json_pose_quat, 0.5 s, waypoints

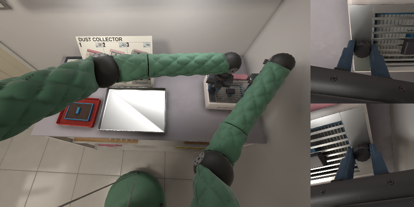R 940 -310 98, 0 0 -100, 42 -91 0, 28. L 859 -132 99, 0 0 -100, 19 -98 0, 28. Base. Camera 383 -77 775, 34 25 -91, 49 -87 -6
{"right": {"position": [0.940, -0.310, 0.098], "rotation": [0.001, 0.977, 0.212, -0.002], "gripper": 0.028}, "left": {"position": [0.859, -0.132, 0.099], "rotation": [0.001, 0.996, 0.095, -0.002], "gripper": 0.028}, "base": [0.000, 0.000, 0.000]}

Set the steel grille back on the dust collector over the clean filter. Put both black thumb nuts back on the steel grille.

{"right": {"position": [0.942, -0.308, 0.098], "rotation": [-0.001, 0.998, 0.064, 0.003], "gripper": 0.041}, "left": {"position": [0.860, -0.131, 0.097], "rotation": [0.002, 0.999, -0.050, 0.001], "gripper": 0.044}, "base": [0.000, 0.000, -0.001]}
